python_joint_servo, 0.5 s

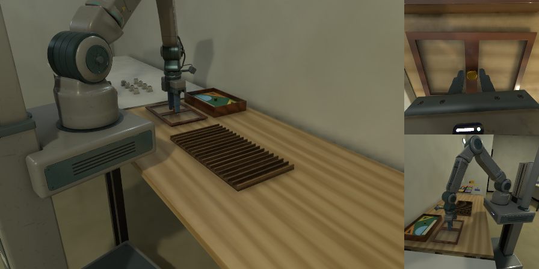R joints -11 45 13 111 -22 27 50, 499 172 28, 0 -1 -100, -17 -98 1, 33. Torso joints 516. Base. Camera -284 -718 437, 67 63 -41, 69 -73 0
arm.servo_j([-0.199, 0.783, 0.224, 1.941, -0.383, 0.465, 0.881])
arm.gripper.move(0.033)
torso.move(0.516)
base.move(0.000, 0.000, 0.000)

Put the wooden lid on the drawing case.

arm.servo_j([-0.196, 0.771, 0.229, 1.943, -0.379, 0.475, 0.878])
arm.gripper.move(0.013)
